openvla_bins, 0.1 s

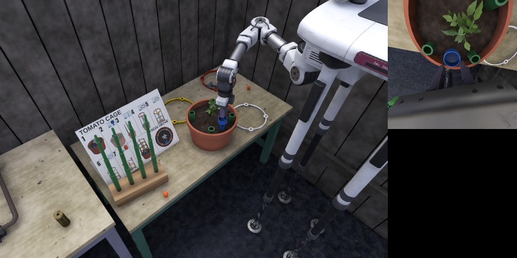R 148 -82 1283, 5 67 74, 41 -69 60, 34. Base. Camera 1153, 0 -67 -74

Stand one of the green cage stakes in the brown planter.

128 128 127 128 128 128 78 128 128 128
